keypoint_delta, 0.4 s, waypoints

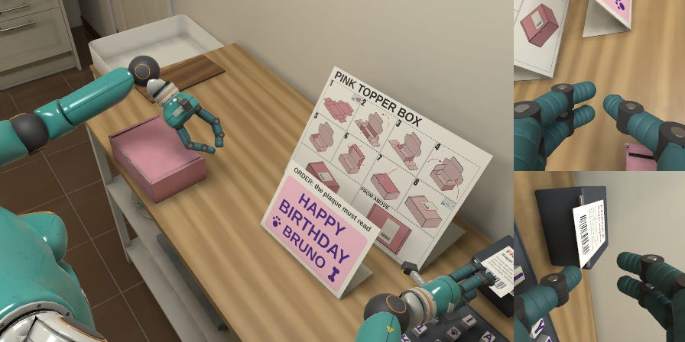R 403 792 514, 84 31 44, 27 -95 15, 30, tips 0 -24 145, 12 23 146, -12 23 146. L -106 788 908, 66 67 -34, -69 36 -63, 6, tips 0 12 146, 12 -11 147, -12 -11 147. Base. Camera 912, 0 69 72, 100 0 0

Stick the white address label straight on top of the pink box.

R501534517501497500500506498t500500500i500499500m500500500 L500499500496502498502499504t500500500i500500500m500500500 B500499500
